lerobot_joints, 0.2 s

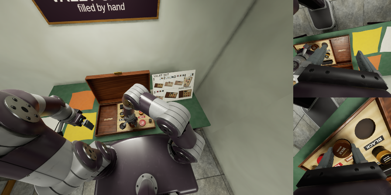R joints -45 39 42 85 -1 14 76, 320 68 866, 1 0 -100, 50 87 0, 55. L joints 35 -12 21 131 0 39 -55, 250 322 1125, 1 1 -100, 34 94 1, 94. Torso joints 806. Base. Head -8 55. Camera 13 -8 1671, 57 -8 -82, -14 -99 0
{"right_j1.pos": -44.8, "right_j2.pos": 39.3, "right_j3.pos": 41.5, "right_j4.pos": 84.9, "right_j5.pos": -1.1, "right_j6.pos": 14.1, "right_j7.pos": 75.6, "right_grip.pos": 59, "left_j1.pos": 34.8, "left_j2.pos": -11.6, "left_j3.pos": 21.5, "left_j4.pos": 130.5, "left_j5.pos": -0.1, "left_j6.pos": 39.0, "left_j7.pos": -54.8, "left_grip.pos": 100, "t1.pos": 806.2, "forward.pos": 0.0, "left.pos": 0.0, "turn_left.pos": 0.0, "pan.pos": -8.0, "tilt.pos": 55.0}

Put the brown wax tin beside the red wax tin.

{"right_j1.pos": -44.7, "right_j2.pos": 40.0, "right_j3.pos": 41.5, "right_j4.pos": 84.3, "right_j5.pos": -1.1, "right_j6.pos": 13.9, "right_j7.pos": 75.5, "right_grip.pos": 52, "left_j1.pos": 34.8, "left_j2.pos": -11.6, "left_j3.pos": 21.5, "left_j4.pos": 130.6, "left_j5.pos": -0.1, "left_j6.pos": 39.0, "left_j7.pos": -54.8, "left_grip.pos": 100, "t1.pos": 806.2, "forward.pos": 0.1, "left.pos": -0.2, "turn_left.pos": 0.0, "pan.pos": -8.0, "tilt.pos": 55.0}
